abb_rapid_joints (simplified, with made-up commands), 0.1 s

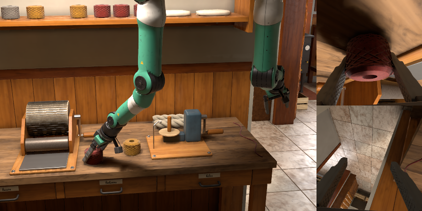R joints 33 -4 92 0 -52 -33, 328 -412 155, 50 -32 -80, 9 94 -32, 80. L joints 43 -6 56 -7 -12 10, 224 417 24, 43 44 -79, -72 70 0, 68. Torso joints 601. Base. Camera -1311 347 735, 94 -13 -31, -13 -99 0
T_ROB_R: MoveAbsJ [33.0,-3.9,92.0,0.3,-51.7,-33.1], v10, fine, tool0;
T_ROB_R: g_MoveTo 80.0;
T_ROB_L: MoveAbsJ [42.9,-5.6,55.8,-7.4,-12.4,9.6], v10, fine, tool0;
T_ROB_L: g_MoveTo 67.9;
Set_torso [600.9];
Set_base [0.0,0.0,0.0];

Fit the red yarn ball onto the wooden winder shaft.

T_ROB_L: MoveAbsJ [42.9,-6.7,58.9,-6.3,-14.3,8.5], v150, fine, tool0;
T_ROB_L: g_MoveTo 66.1;
